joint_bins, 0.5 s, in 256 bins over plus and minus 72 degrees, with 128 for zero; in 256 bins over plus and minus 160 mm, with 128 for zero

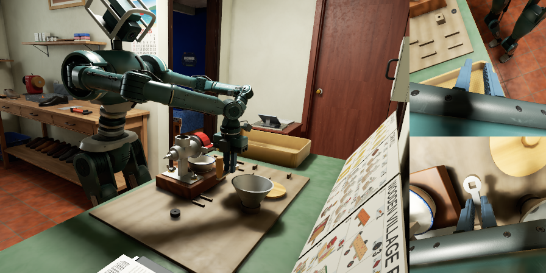R joints 88 19 -104 56 -81 74 -40, 601 -140 93, 2 6 -100, 97 -24 1, 13. L joints 64 60 -66 78 -59 95 -119, 439 299 147, -29 -63 -72, -74 63 -24, 22. Torso joints 468. Base. Camera 852 -991 450, -37 89 -27, 92 39 3

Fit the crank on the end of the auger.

130 174 141 165 140 120 116 0 128 128 128 128 128 128 128 50 128 128 128 128
